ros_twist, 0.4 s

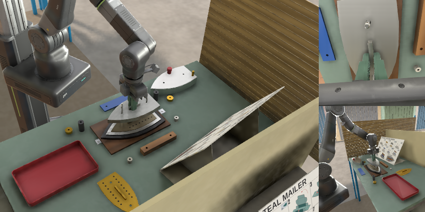R 525 -94 111, 0 0 -100, 91 -41 0, 7. Base. Camera 1009 -903 1036, -30 65 -70, 87 48 7

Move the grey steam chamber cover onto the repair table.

twist: {linear: {x: 0.001, y: 0.001, z: 0.143}, angular: {x: 0.00, y: 0.00, z: 0.00}}
gripper: {position: 0.000}
cmd_vel: {linear: {x: 0.000, y: 0.000}, angular: {z: 0.000}}
